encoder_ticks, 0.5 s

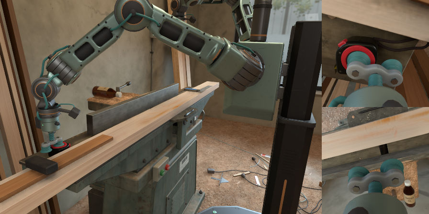R joints 160 19 47 102 66 -60 -19, 449 -173 349, 0 0 -100, 0 100 0, 40. L joints 126 30 -10 77 11 -44 -38, 564 540 36, 0 -1 -100, 0 100 -1, 0. Torso joints 589. Camera -41 1031 371, 42 -87 -26, -90 -44 3
3863,2259,2587,3213,2794,1369,1837,40,3479,2388,1936,2922,2176,1551,1618,0,589

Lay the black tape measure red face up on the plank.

3865,2262,2587,3216,2794,1369,1838,40,3528,2371,1917,2943,2189,1530,1615,0,589
